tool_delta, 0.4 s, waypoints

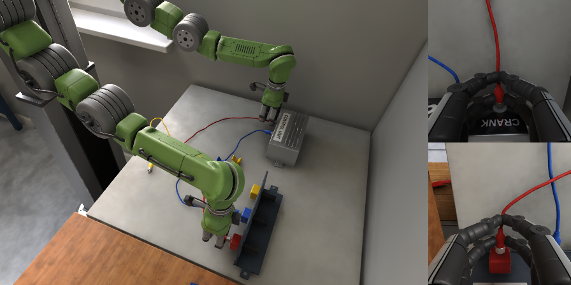R 17 735 345, -1 100 1, 36 0 93, 0, tips 18 -2 146, 18 7 147, -18 12 146, -18 -11 145. L 215 732 801, 0 100 0, 45 0 89, 0, tips 19 4 147, 18 -7 145, -18 -11 145, -18 12 145. Base. Camera 773, 1 73 68, 100 -1 0

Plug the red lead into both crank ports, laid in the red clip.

R486499498500499500500t500536471i500449452m500450457r500548460 L487501498500499500500t499462469i500549456m500548460r500451459 B500500500
